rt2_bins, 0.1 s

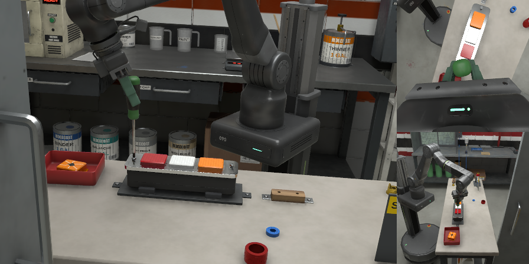R 595 -46 232, -34 23 -91, 56 83 0, 33. Base. Camera 1318 695 546, -75 -56 -36, -62 79 5

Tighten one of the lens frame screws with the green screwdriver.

0 128 128 128 128 128 89 202 128 128 128
